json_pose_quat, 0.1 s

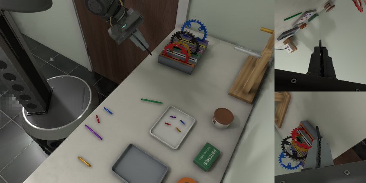R 582 -335 140, 61 -13 -78, -78 -26 -57, 5. L 574 -301 136, 41 -90 -17, 67 18 72, 3. Camera 527 -906 594, 3 63 -78, 100 -8 -3
{"right": {"position": [0.582, -0.335, 0.140], "rotation": [0.148, -0.736, 0.592, -0.293], "gripper": 0.005}, "left": {"position": [0.574, -0.301, 0.136], "rotation": [0.636, 0.633, 0.428, -0.104], "gripper": 0.003}}

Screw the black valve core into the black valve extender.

{"right": {"gripper": 0.000}, "left": {"rotation": [0.642, 0.724, 0.242, 0.067], "gripper": 0.000}}
